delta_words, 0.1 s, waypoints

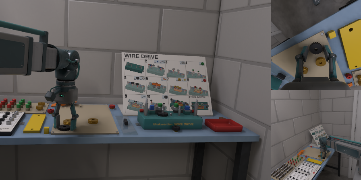R -225 316 928, 0 100 0, -97 0 24, 50. Base. Camera 331, 1 19 98, 100 -6 0

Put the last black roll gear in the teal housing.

R right 0 close 17 B500500500
